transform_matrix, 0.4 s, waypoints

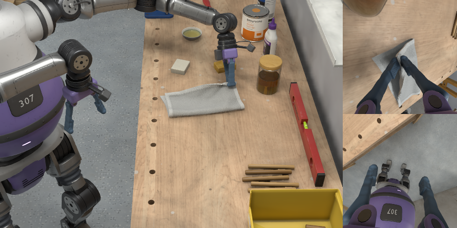R 444 29 224, 0 0 -100, 0 -100 0, 100. L 497 609 61, 41 -28 -87, 72 -49 50, 4. Camera 1396 -564 1167, -54 53 -65, 71 71 -2
right matrix: 1.000 -0.002 0.001 0.444 -0.002 -1.000 0.002 0.029 0.001 -0.002 -1.000 0.224; gripper: 0.100
left matrix: 0.559 0.719 0.413 0.497 0.829 -0.485 -0.277 0.609 0.001 0.498 -0.867 0.061; gripper: 0.004

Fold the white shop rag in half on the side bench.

left matrix: 0.561 0.719 0.410 0.498 0.828 -0.487 -0.278 0.608 0.000 0.496 -0.868 0.060; gripper: 0.000
